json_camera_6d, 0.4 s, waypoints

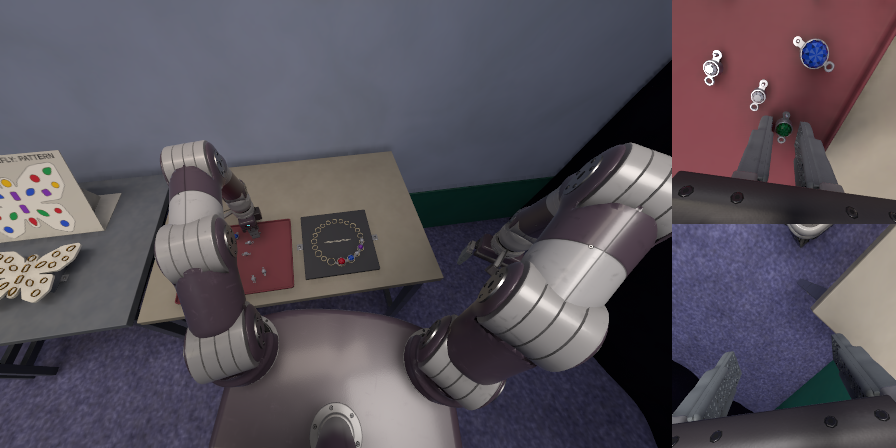R 417 126 704, 0 55 83, -87 -41 27, 94. L -301 28 901, 0 56 83, -32 -78 53, 25. Base. Camera 794, 0 -55 -83
{"right": {"position": [0.417, 0.126, 0.704], "rotation": [-0.489, 0.725, -0.485, -0.872, -0.409, 0.268], "gripper": 0.094}, "left": {"position": [-0.301, 0.028, 0.901], "rotation": [-0.947, 0.269, -0.177, -0.322, -0.784, 0.531], "gripper": 0.025}, "base": [0.000, 0.000, 0.000]}

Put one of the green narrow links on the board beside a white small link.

{"right": {"position": [0.417, 0.126, 0.704], "rotation": [-0.489, 0.725, -0.485, -0.872, -0.410, 0.268], "gripper": 0.094}, "left": {"position": [-0.301, 0.032, 0.907], "rotation": [-0.945, 0.273, -0.179, -0.326, -0.783, 0.530], "gripper": 0.025}, "base": [0.000, 0.000, 0.000]}
